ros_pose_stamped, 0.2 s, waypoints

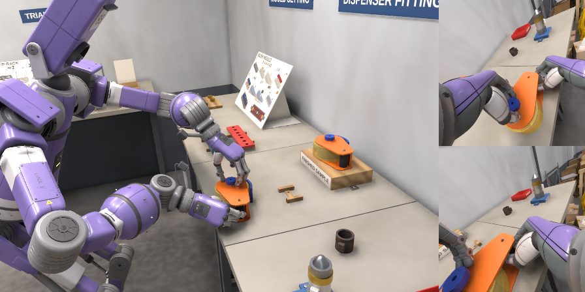R 589 -145 824, 66 52 -55, 62 -78 0, 8, tips 15 30 124, 15 62 125, 7 45 62, -10 43 56. L 570 -56 876, 0 0 -100, -91 42 0, 34, tips 15 -22 124, 24 -71 125, 7 -71 126, -10 -40 66. Camera 606 -928 1390, -6 91 -42, 100 3 -8
right_pose: {position: {x: 0.5890, y: -0.1448, z: 0.8241}, orientation: {x: -0.831, y: -0.289, z: -0.449, w: 0.156}}
right_gripper: {position: 0.0079}
right_thumb: {thumb_x: 0.0152, thumb_y: 0.0304, thumb_z: 0.1240}
right_index: {index_x: 0.0153, index_y: 0.0616, index_z: 0.1253}
right_middle: {middle_x: 0.0066, middle_y: 0.0449, middle_z: 0.0623}
right_ring: {ring_x: -0.0100, ring_y: 0.0428, ring_z: 0.0560}
left_pose: {position: {x: 0.5702, y: -0.0556, z: 0.8759}, orientation: {x: -0.538, y: 0.843, z: -0.001, w: 0.000}}
left_gripper: {position: 0.0344}
left_thumb: {thumb_x: 0.0150, thumb_y: -0.0219, thumb_z: 0.1245}
left_index: {index_x: 0.0238, index_y: -0.0713, index_z: 0.1253}
left_middle: {middle_x: 0.0068, middle_y: -0.0713, middle_z: 0.1257}
left_ring: {ring_x: -0.0098, ring_y: -0.0402, ring_z: 0.0658}

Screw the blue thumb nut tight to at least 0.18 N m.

right_pose: {position: {x: 0.5890, y: -0.1448, z: 0.8239}, orientation: {x: -0.831, y: -0.289, z: -0.449, w: 0.156}}
right_gripper: {position: 0.0000}
right_thumb: {thumb_x: 0.0179, thumb_y: 0.0526, thumb_z: 0.1164}
right_index: {index_x: 0.0189, index_y: 0.0404, index_z: 0.1172}
right_middle: {middle_x: 0.0066, middle_y: 0.0450, middle_z: 0.0624}
right_ring: {ring_x: -0.0099, ring_y: 0.0428, ring_z: 0.0559}
left_pose: {position: {x: 0.5711, y: -0.0564, z: 0.8763}, orientation: {x: -0.723, y: 0.691, z: 0.002, w: 0.001}}
left_gripper: {position: 0.0342}
left_thumb: {thumb_x: 0.0151, thumb_y: -0.0215, thumb_z: 0.1245}
left_index: {index_x: 0.0236, index_y: -0.0715, index_z: 0.1253}
left_middle: {middle_x: 0.0068, middle_y: -0.0711, middle_z: 0.1257}
left_ring: {ring_x: -0.0098, ring_y: -0.0402, ring_z: 0.0660}
